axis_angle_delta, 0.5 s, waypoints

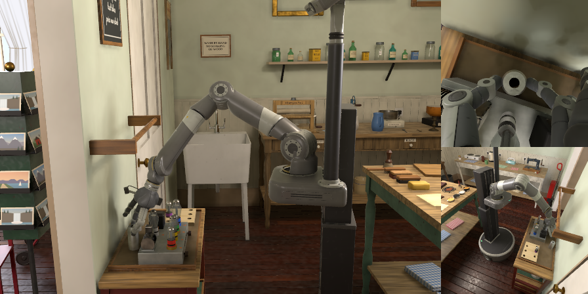R 717 143 865, 38 21 -90, 48 -88 0, 42, tips 0 -34 176, 30 116 164, 0 31 178, -30 110 169. Base. Camera 15 1673 1540, 21 -96 -20, -98 -21 -1

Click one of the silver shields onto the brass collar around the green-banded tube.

position: -0.5 0.0 7.4; rotation: 0.02 -0.10 -0.99 10.5; gripper: 2.7; thumb: 0.0 0.9 -0.2; index: 0.0 -1.5 1.0; middle: 0.0 -1.2 -0.3; ring: 0.0 -0.1 0.0
base: 0.0 0.0 0.0
